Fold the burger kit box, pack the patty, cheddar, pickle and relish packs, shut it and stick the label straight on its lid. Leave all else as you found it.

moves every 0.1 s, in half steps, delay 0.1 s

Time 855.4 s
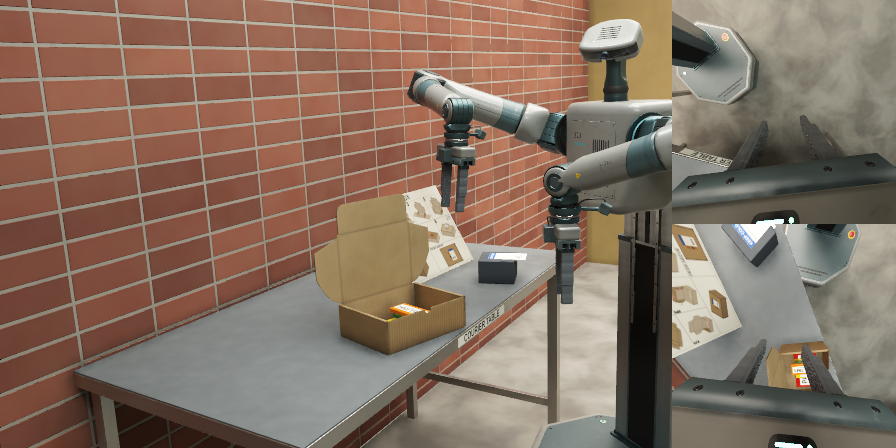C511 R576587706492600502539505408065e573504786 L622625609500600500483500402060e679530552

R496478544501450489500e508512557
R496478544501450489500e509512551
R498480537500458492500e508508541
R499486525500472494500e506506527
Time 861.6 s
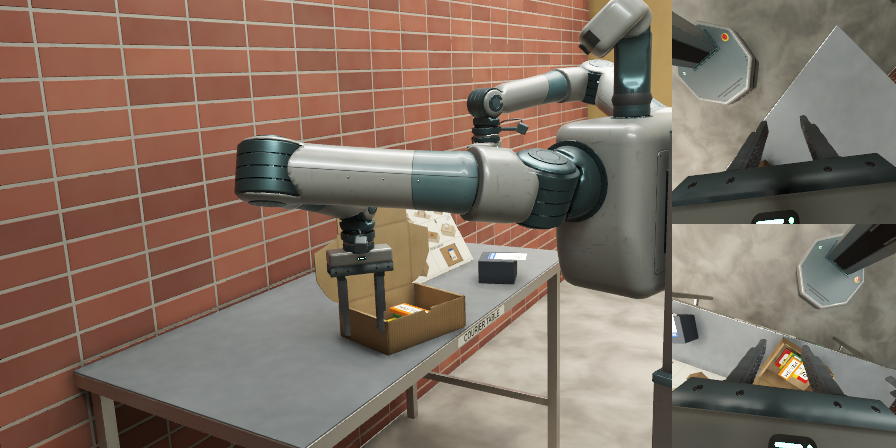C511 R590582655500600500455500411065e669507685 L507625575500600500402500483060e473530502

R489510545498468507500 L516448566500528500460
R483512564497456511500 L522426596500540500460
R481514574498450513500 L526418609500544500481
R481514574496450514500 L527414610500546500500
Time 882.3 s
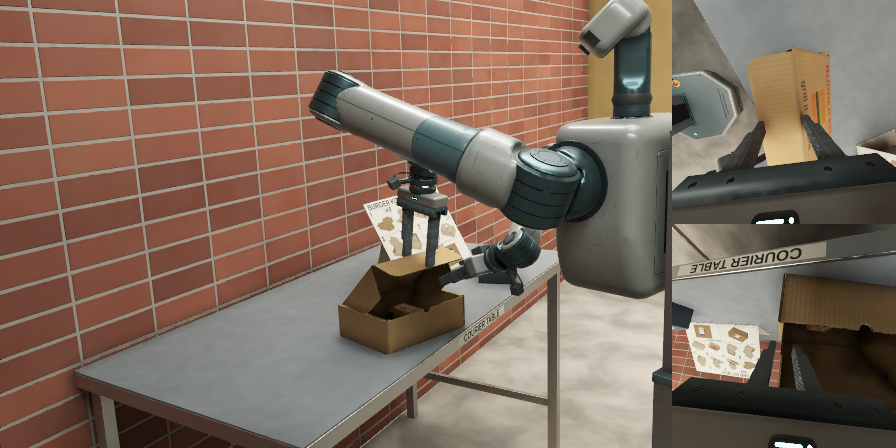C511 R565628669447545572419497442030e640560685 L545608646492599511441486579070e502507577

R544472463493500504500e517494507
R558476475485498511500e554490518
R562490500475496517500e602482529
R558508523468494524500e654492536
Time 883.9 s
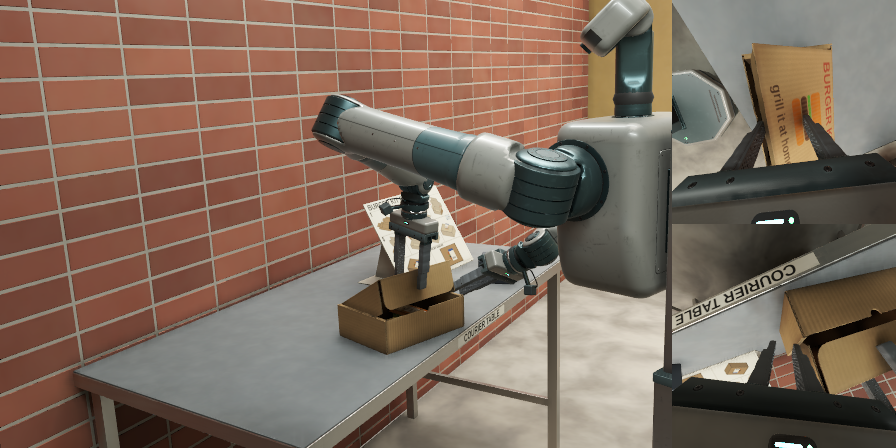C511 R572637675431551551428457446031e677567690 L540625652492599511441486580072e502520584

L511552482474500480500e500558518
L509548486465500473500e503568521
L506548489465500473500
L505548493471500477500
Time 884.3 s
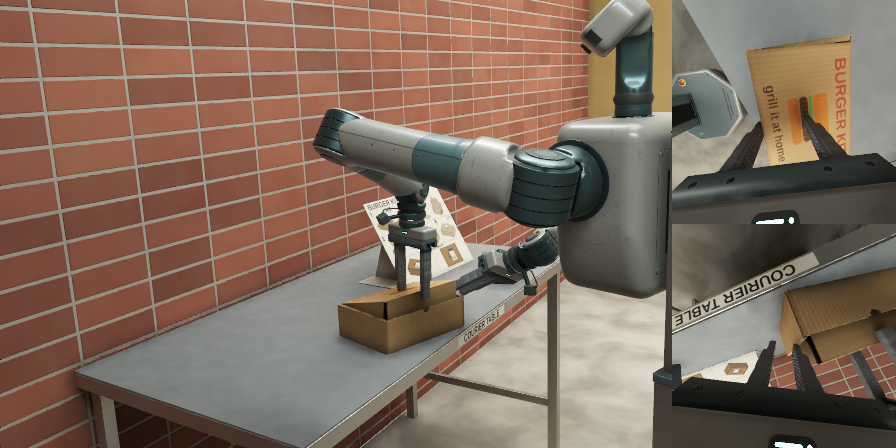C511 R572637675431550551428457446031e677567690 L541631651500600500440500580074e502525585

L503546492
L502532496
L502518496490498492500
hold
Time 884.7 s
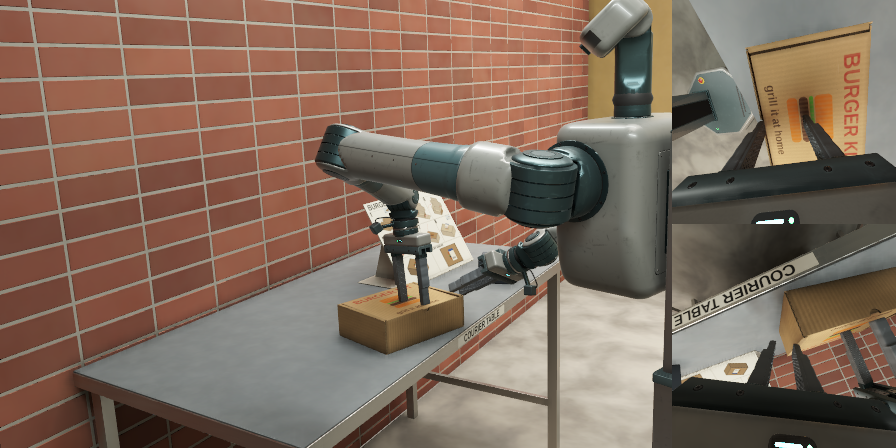C511 R572637675430550551428456446031e677567690 L542636650507599491441512580070e503533588

hold
hold
R503508500 L500504497497498500460
R508482506e505470506 L499482499497496500500
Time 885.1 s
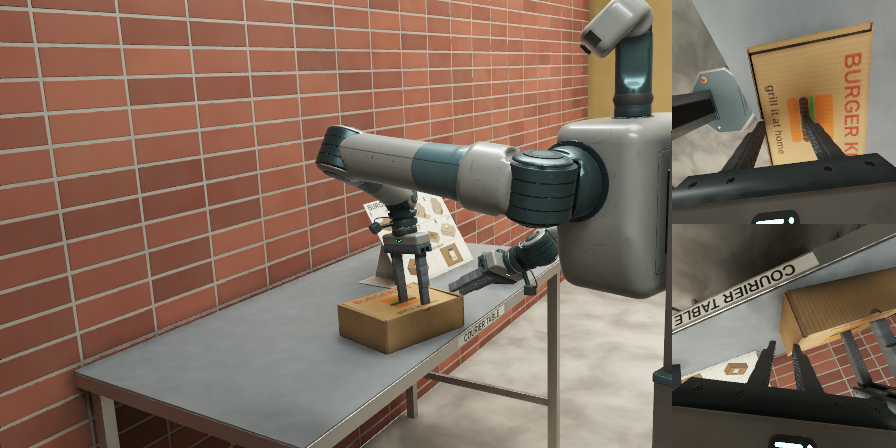C511 R572637675431550551428456446031e677567690 L542636650508599490440512579063e503534588

R519454518e524446508 L500460500497490500500
R545434540506498495500e566428508 L498446507496478501500
R572432562513492496500e613430497 L495450512496464504500
R592456584523486493500e654458482 L493466517494456505500
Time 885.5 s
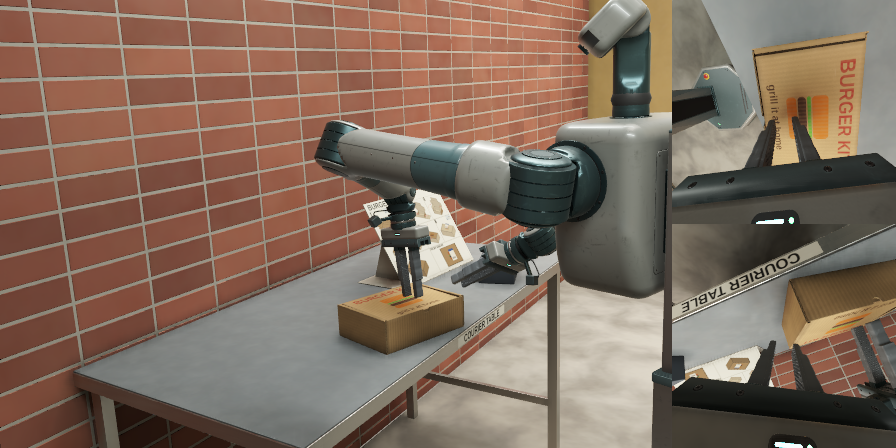C511 R577629680431551551428459444030e685558691 L541630651508599489433514573030e503530588

R600482598533480492500e670484468 L491478519494450505500
R601498603540476491500e674504454 L489484521494450505500
R601504603544474489500 L488486519494448505500
R598506600547474490500 L489486521495448507500
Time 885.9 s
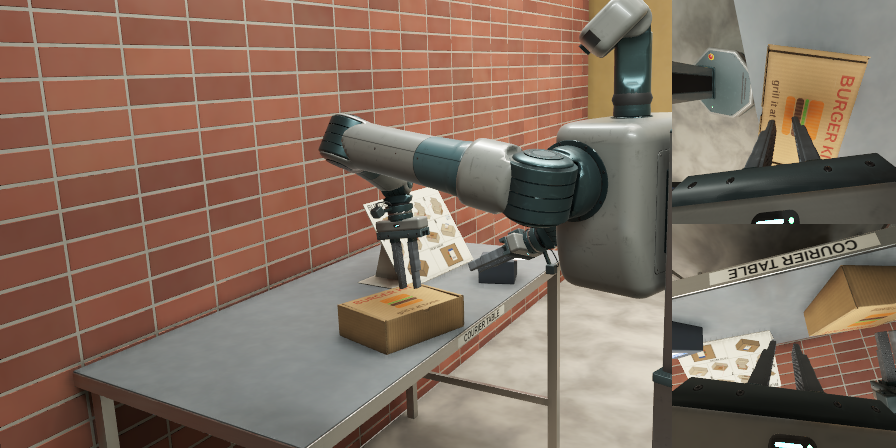C511 R590627694428546552433471432030e704556687 L540627654508599488418514556030e505528589

R597508598549474488500 L491488519495448507500
R594510593549476488500 L491488519495450507500e519490515
R592506590550476487500 L489488521494450505500e521488514
R589506584547478487500 L489486521494450505500
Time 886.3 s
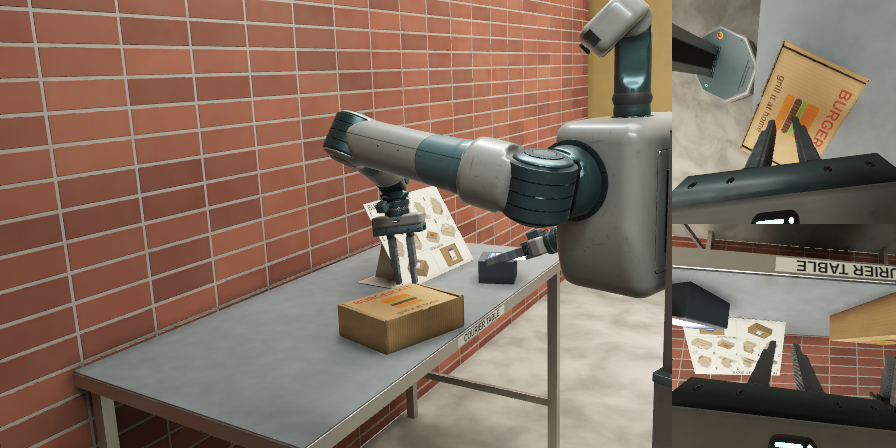C511 R606628711423535552443497418030e728557677 L538624658508599487405512528030e508526591

R587504581549480485500e561502461 L489486521494448505500
R585504577549480485500e548500467 L488488519495448507500
R581500572549480485500 L488488519495448507500
R576500566548480484500 L489486521495448507500
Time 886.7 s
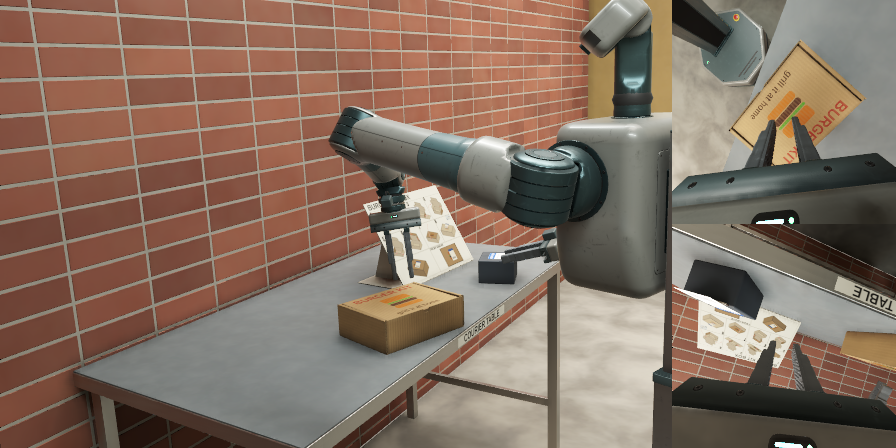C511 R617628722419528552452520415030e736557672 L536622661509599486401509503030e511525593

R572498562549480483500 L491486519495450507500
R567498556548480481500 L491486519494450505500
R561496553546478480500 L488488519494450505500
R554496548546478480500 L488488519495448507500
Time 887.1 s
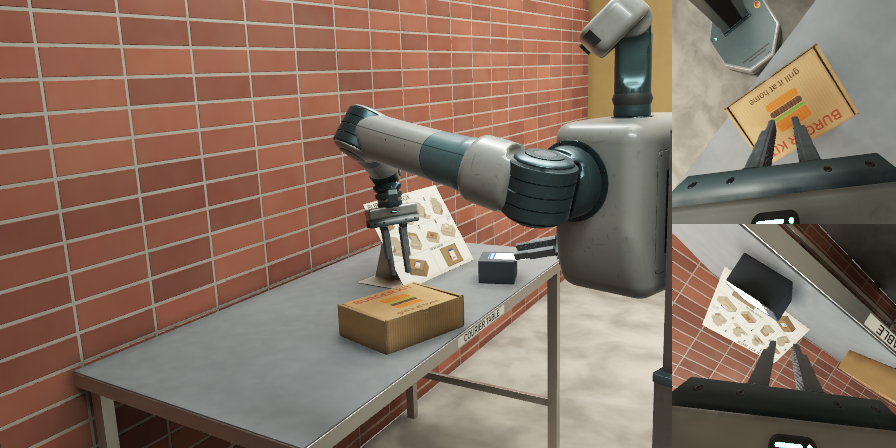C511 R629628733416523549466548419030e741557668 L535620665509599486404505473030e514525596

R549494545545478478500 L489488521495448507500
R546496542545478478500 L489486521495448507500e512510511
R543496539545478478500 L489486518497452506500
R539496537545478478500 L492492512497464503500
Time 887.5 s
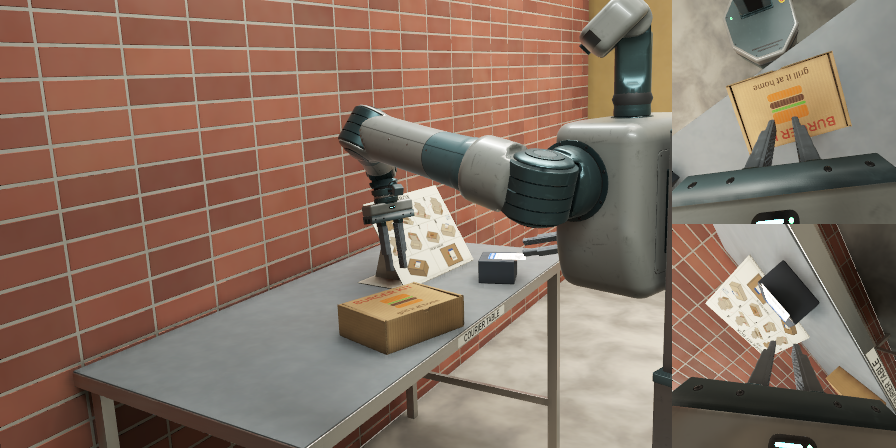C511 R636627740413521544480567428030e742556668 L533618668510598486413501451030e516525597

R536496534545478478500
R532496533545478478500
R532498530545480475500
R530498530545480475500
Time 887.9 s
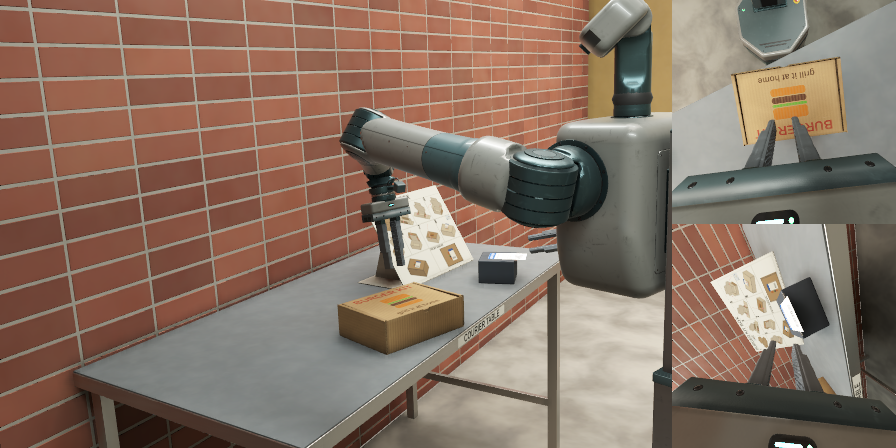C511 R642626746410522538498585448030e740555669 L532617670511598486420500440030e516526598

R528498528545480475500 L500500497
R527498527544480477500
R526498525544480477500e484492512
R524498524545480475500
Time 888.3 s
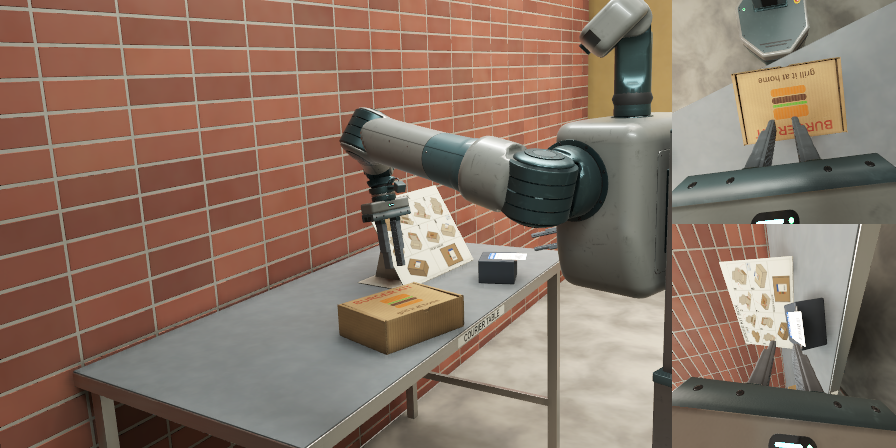C511 R646626750409524535512594467030e739555670 L532617670511598486420500440030e516526598

R523498522544482477500
R516498515533486483500
R511500509
R504500502
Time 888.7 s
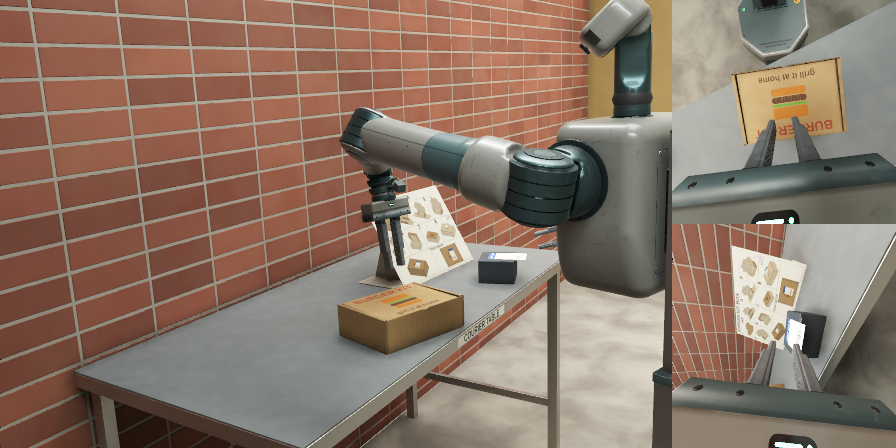C511 R649626754409527531525596489030e737554672 L532617670511598486420500440030e516526598

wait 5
R499498496
hold
hold
hold
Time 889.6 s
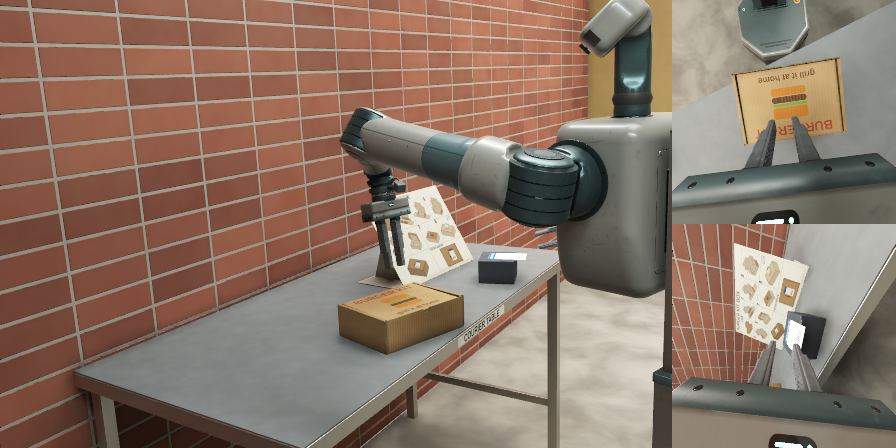C511 R650626754409527531526596491030e737554672 L532617670511598486420500440030e516526598

hold
R497534497502500509500
R494566500506500516500
R481580503507500523500
R467570511509500525500
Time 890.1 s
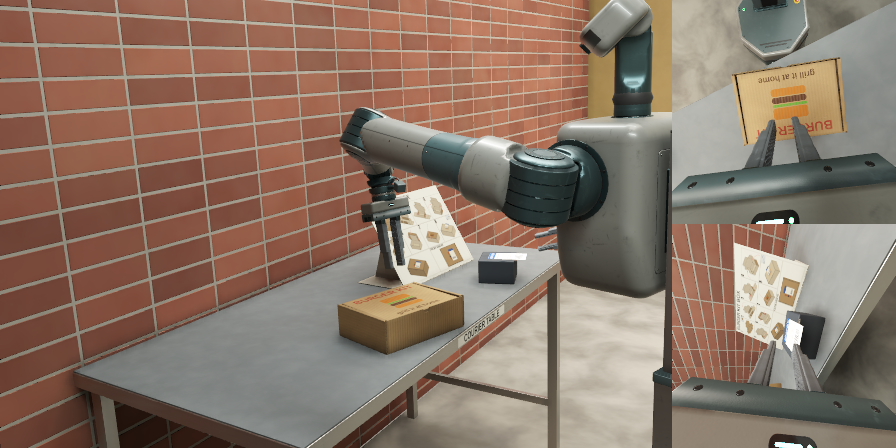C511 R649631754408523531522597492030e732561674 L532617669511598486420500440030e516526598

R455546513506502519500
R450524513505502512500
R450510513
R453504513
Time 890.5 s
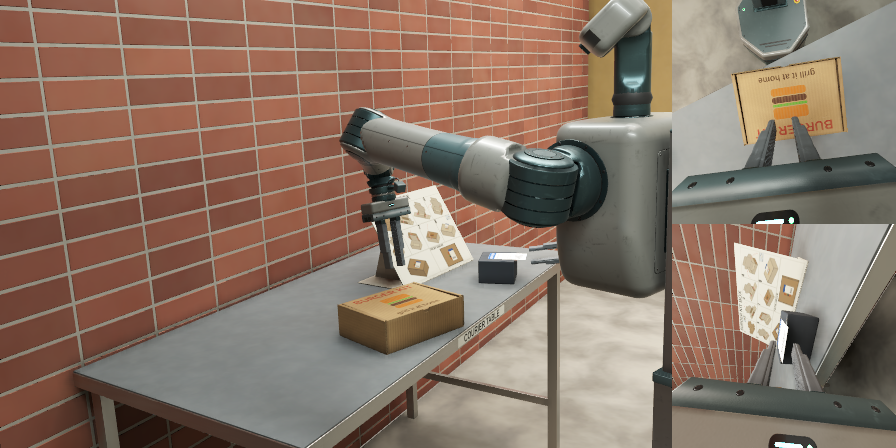C511 R644638756406513532513599495030e724569677 L532617670511598486420500440030e516526598

R466502510
hold
hold
hold
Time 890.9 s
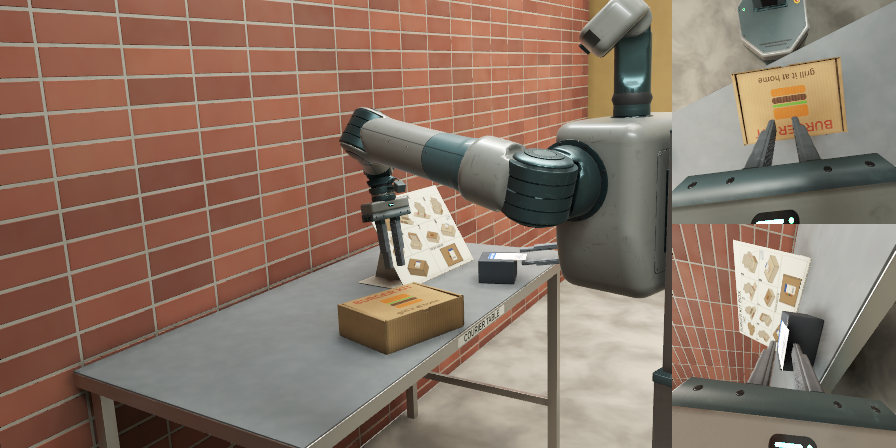C511 R638639758406512532512599496030e720571679 L532617670511598486420500440030e516526598

R497500497
hold
hold
hold
R500500497500500500470
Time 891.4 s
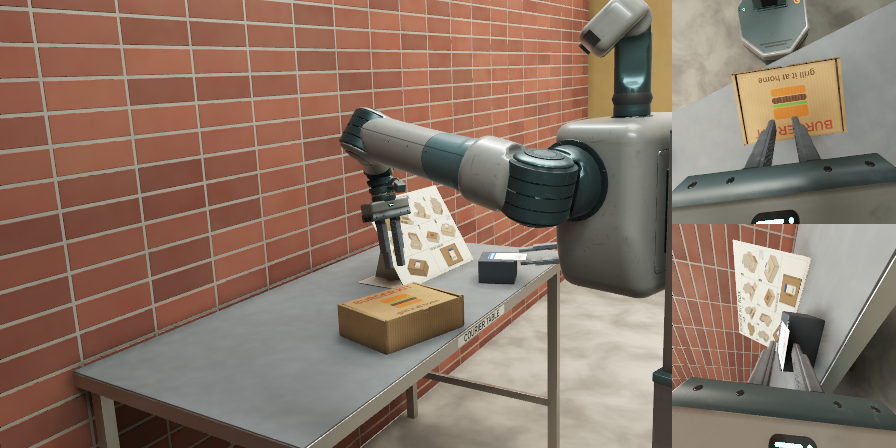C511 R637639758406512532512599496030e720571679 L532617670511598486420500440030e516526598

hold
hold
hold
hold
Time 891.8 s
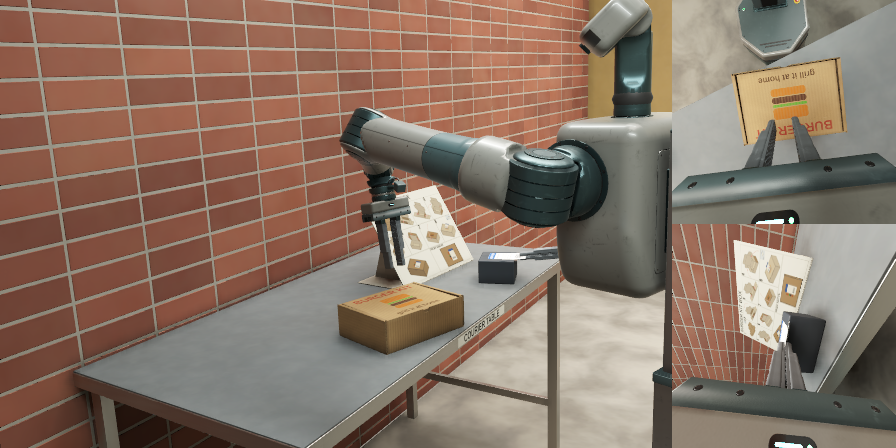C511 R637638758406512532511599496000e720571679 L532617669511598486420500440030e516526598

hold
R500494497
R502478496
R506456495
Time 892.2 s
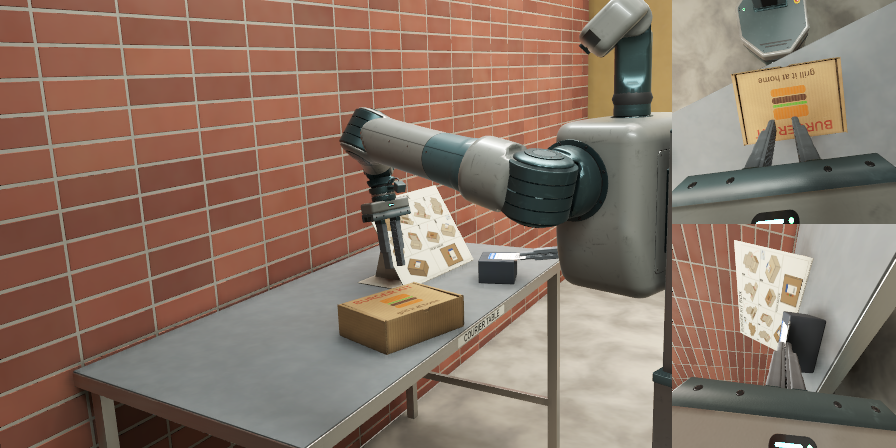C511 R637638758406512532511599496000e720571679 L532617670511598486420500440030e516526598

R510432493499498496500
R508416490499496493500
R494408484501492489500
R463418474504486486500
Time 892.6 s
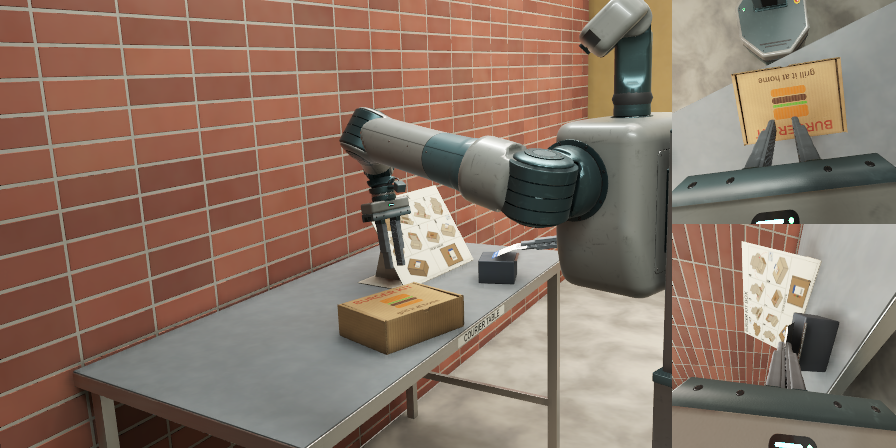C511 R638628757406514532514599495000e725564677 L532617670511598486420500440030e516526598

R423440459509476483500
R389464449514468482500
R367482442515462484500
R359492439516464488500
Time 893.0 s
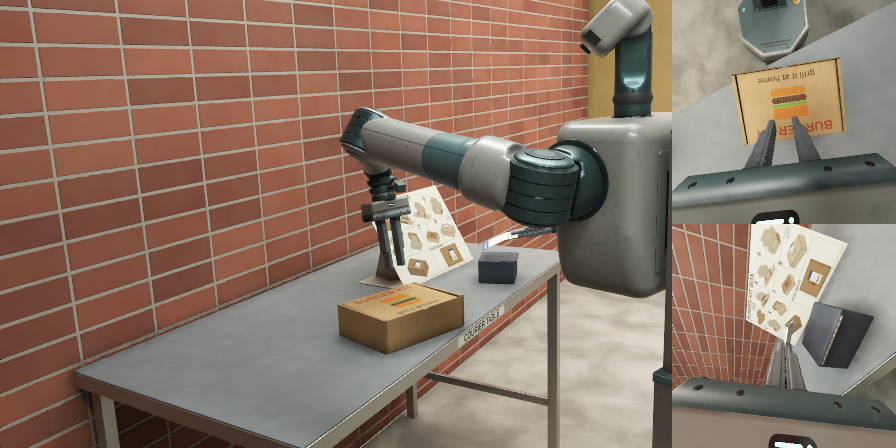C511 R627619752405521521522598502000e727555678 L532617669511598486420500440030e516526598

R356498436513466494500
R359504431513472499500
R362506428511478506500
R368512423509486513500
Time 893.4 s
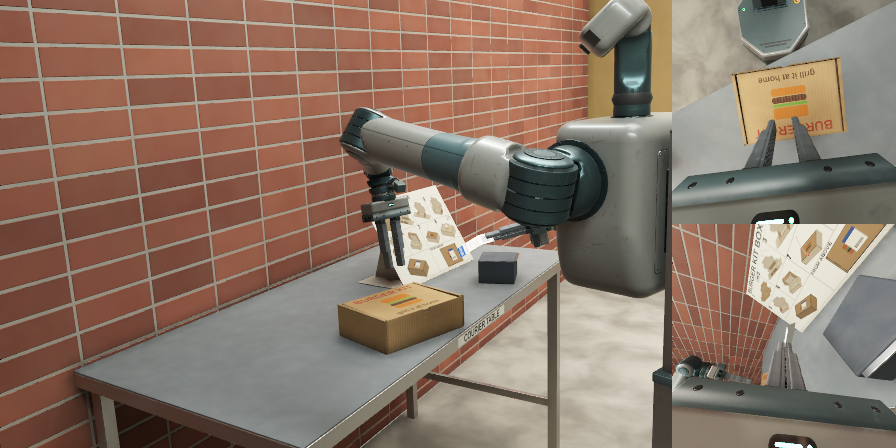C511 R605619743403524506524596513000e715554683 L532617670511598486420500440030e516526598

R374514417509496519500
R383516409506504524500
R394514404503514527500
R410514403500520530500
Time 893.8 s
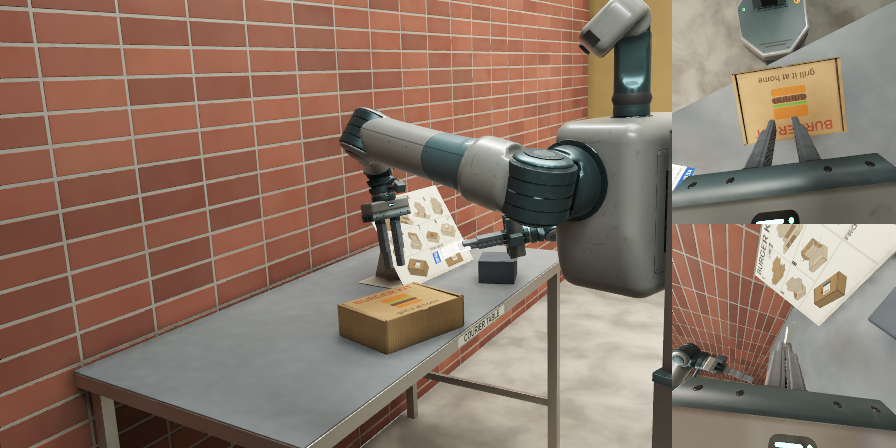C511 R586621730401514504514597518000e708561685 L532617670511598486420500440030e516526598

R425512406499524528500
R442510412497528527500
R453508418496528522500e508610458
R463508423496528520500e504604456
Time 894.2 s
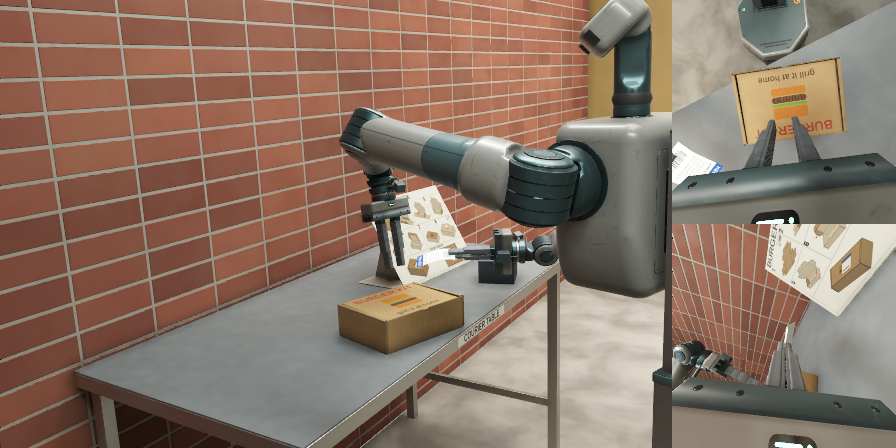C511 R574623716401499516502599516000e708577681 L532617670511598486420500440030e516526598

R468506426496528517500e496596457
R470506425496530517500e489592458
R473504425495530515500
R472504418494532514500
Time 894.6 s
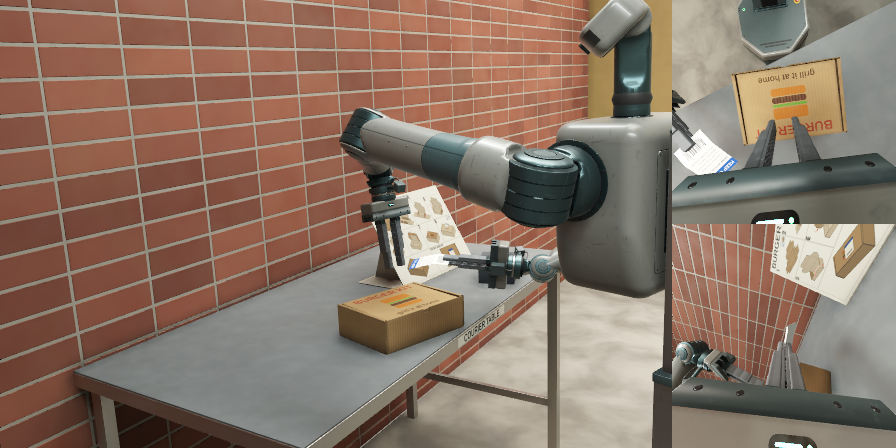C511 R568624705405490531495599514000e709592675 L532617670511598486420500440030e516526598

R469504412492536512500
R467502401488540511500
R462502389485546508500e416604446
R458502382483548502500e393608438
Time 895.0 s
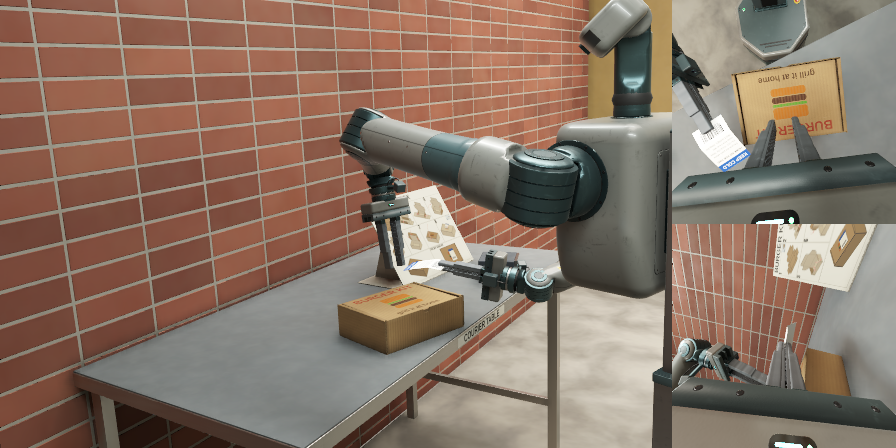C511 R564624691414486548490599511000e704606668 L532617670511598486420500440030e516526598

R452502376480548496500e371610428
R444502375479546489500e351606419
R435498378477542483500e333596411
R424498386474536475500e322576410
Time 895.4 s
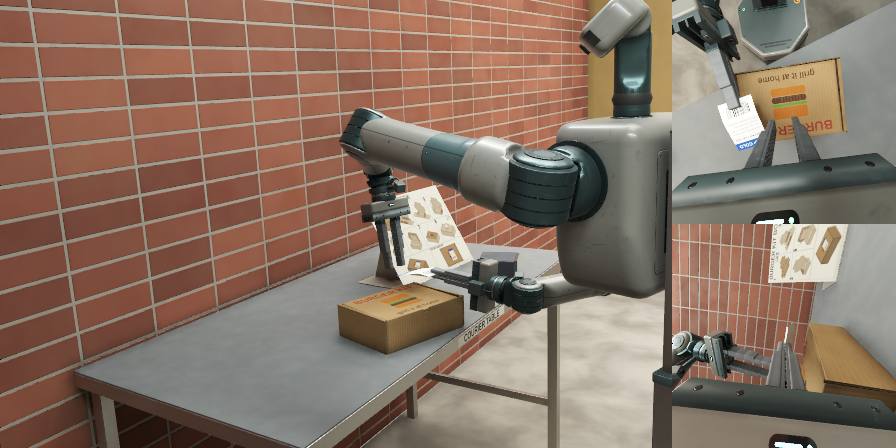C511 R556623673428493569493600503000e686622659 L532617669511598486420500440030e516526598

R415500397470528467500e316552416
R423500418473518470500e345528433
R447500448481510479500
hold
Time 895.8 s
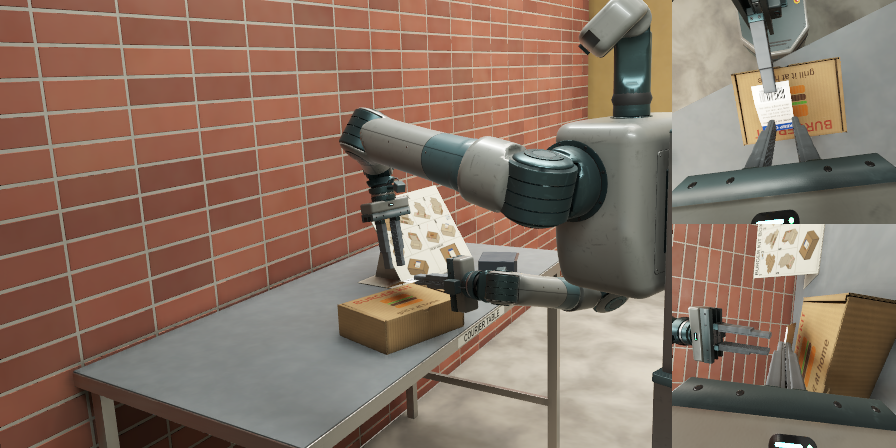C511 R544623658440513579507599489000e659632646 L532617669511598486420500440030e516526598

hold
hold
hold
hold
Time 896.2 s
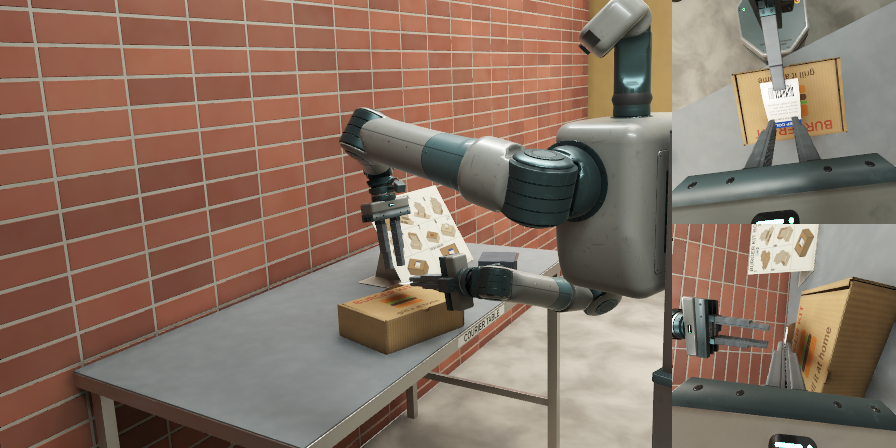C511 R542623656441518579510598486000e653633643 L532617669511598486420500440030e516526598

hold
hold
R501502501
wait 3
R501514499 L501520499
R501526499 L501538499
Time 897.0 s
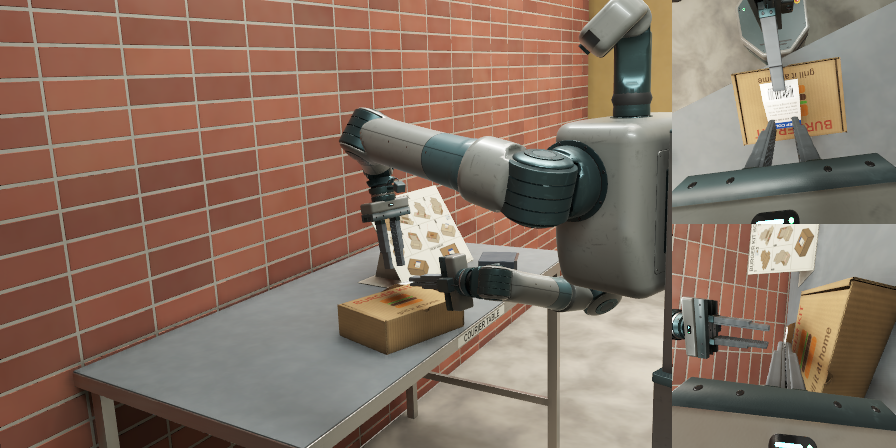C511 R542623657441517579510598486000e653633643 L532617669511598486420500440030e516526598

R502536496 L502554496
R505538493 L500560497
R506536492 L502560496
R508534490 L500560497e505534509
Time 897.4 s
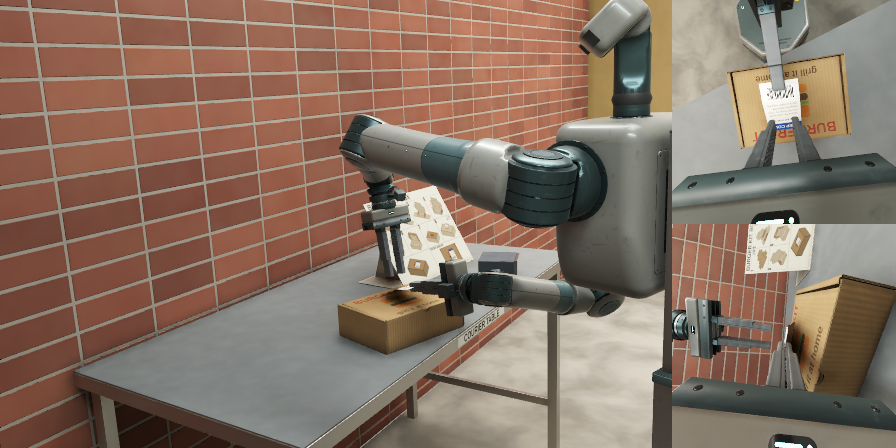C511 R542627657441517579510598486000e654634642 L532623669511598486420500440030e516530599

R505526493 L501558499
L500556497
L501546499
L500538497
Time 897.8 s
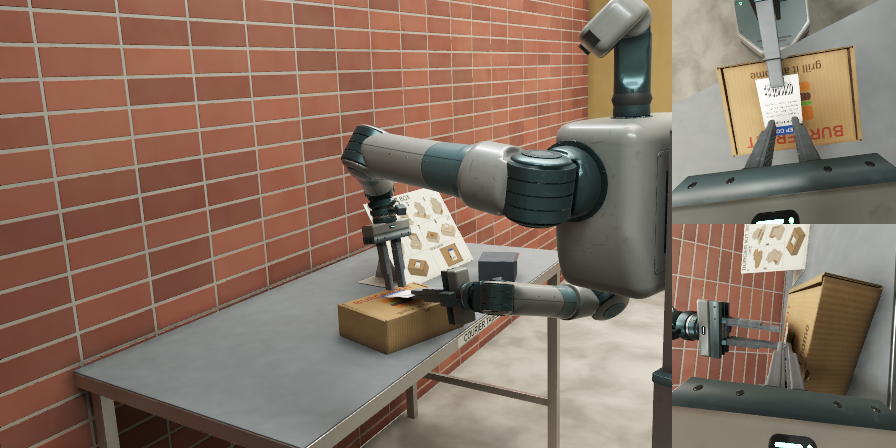C511 R542632656441517579510598486000e656635640 L532632669511598486420500440030e517536600

L501526499
hold
hold
hold
